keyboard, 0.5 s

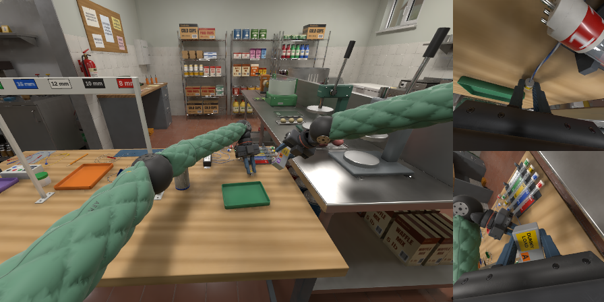R 234 348 672, -37 71 60, 80 57 -19, 44. L 115 465 720, 18 79 -59, 95 0 30, 18. Camera 485, 0 45 89, 100 0 0

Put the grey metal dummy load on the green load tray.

R> a16 f5 w25 x10 L> a3 r44 w1 q6 j5 x18
